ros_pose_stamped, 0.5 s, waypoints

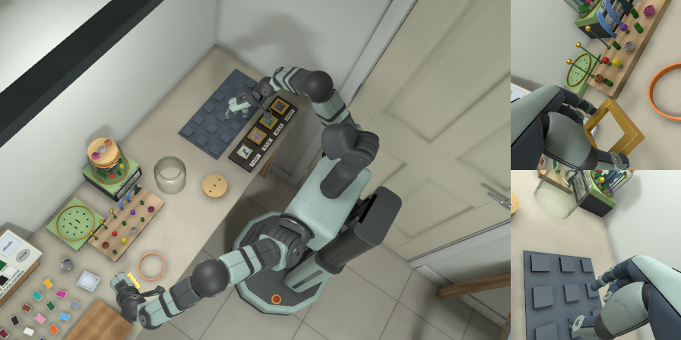R 481 -148 149, 0 0 -100, 76 64 -1, 25, tips 13 13 105, 12 65 105, 5 37 62, -8 34 56. L 413 554 105, 1 1 -100, -96 28 -1, 38, tips 13 -4 105, 13 -71 105, 5 -38 53, -8 -36 47. Base. Camera 131 584 1526, 11 -39 -91, -82 -55 14
right_pose: {position: {x: 0.4809, y: -0.1484, z: 0.1486}, orientation: {x: -0.421, y: -0.907, z: 0.003, w: 0.001}}
right_gripper: {position: 0.0249}
right_thumb: {thumb_x: 0.0129, thumb_y: 0.0135, thumb_z: 0.1048}
right_index: {index_x: 0.0125, index_y: 0.0651, index_z: 0.1052}
right_middle: {middle_x: 0.0053, middle_y: 0.0368, middle_z: 0.0625}
right_ring: {ring_x: -0.0082, ring_y: 0.0336, ring_z: 0.0557}
left_pose: {position: {x: 0.4130, y: 0.5538, z: 0.1054}, orientation: {x: -0.599, y: 0.800, z: 0.000, w: 0.005}}
left_gripper: {position: 0.0378}
left_thumb: {thumb_x: 0.0132, thumb_y: -0.0042, thumb_z: 0.1048}
left_index: {index_x: 0.0130, index_y: -0.0714, index_z: 0.1053}
left_middle: {middle_x: 0.0052, middle_y: -0.0378, middle_z: 0.0528}
left_ring: {ring_x: -0.0084, ring_y: -0.0359, ring_z: 0.0468}
base: {forward: 0.0000, left: 0.0000, turn_left: 0.000}

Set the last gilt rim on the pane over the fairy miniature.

right_pose: {position: {x: 0.4803, y: -0.1507, z: 0.1486}, orientation: {x: -0.422, y: -0.907, z: 0.001, w: 0.001}}
right_gripper: {position: 0.0251}
right_thumb: {thumb_x: 0.0130, thumb_y: 0.0132, thumb_z: 0.1048}
right_index: {index_x: 0.0129, index_y: 0.0659, index_z: 0.1057}
right_middle: {middle_x: 0.0045, middle_y: 0.0368, middle_z: 0.0627}
right_ring: {ring_x: -0.0082, ring_y: 0.0336, ring_z: 0.0559}
left_pose: {position: {x: 0.4126, y: 0.5518, z: 0.1069}, orientation: {x: -0.600, y: 0.800, z: 0.001, w: 0.005}}
left_gripper: {position: 0.0227}
left_thumb: {thumb_x: 0.0137, thumb_y: -0.0163, thumb_z: 0.1047}
left_index: {index_x: 0.0135, index_y: -0.0601, index_z: 0.1054}
left_middle: {middle_x: 0.0052, middle_y: -0.0373, middle_z: 0.0534}
left_ring: {ring_x: -0.0084, ring_y: -0.0355, ring_z: 0.0471}
base: {forward: -0.0259, left: -0.0776, turn_left: -0.001}
